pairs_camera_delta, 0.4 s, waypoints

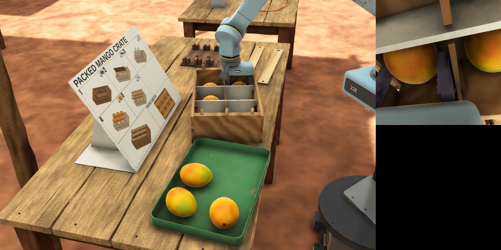R 144 -129 1401, 4 85 53, -100 0 8, 64. Camera 708, -4 -84 -54

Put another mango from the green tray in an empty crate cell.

position x=-1 y=+1 z=+1 grip=-1
